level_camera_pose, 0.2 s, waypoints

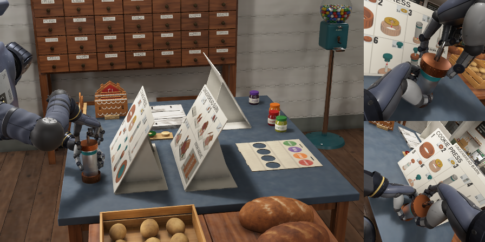R -349 764 1771, 0 100 0, 75 0 67, 59, tips 16 10 124, 24 84 125, 6 84 126, -10 43 56, -22 42 51. L -348 852 1771, 30 58 -76, -95 11 -29, 47, tips 15 -15 124, 21 -76 125, 4 -77 125, -12 -73 122, -27 -88 110. Camera 1731, 0 36 93, 100 1 0
R413691693500600500575500567059t500500500i500500500m500500500r500500500l500500500 L413713693530558424405511471047t500500500i500500500m500500500r500500500l500500500

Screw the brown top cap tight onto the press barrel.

R413691693500600500599500485045t502520497i499491499m500489498r500501500 L413713693531557424405511470032t501478496i500511499m500507498r500504499l500499500
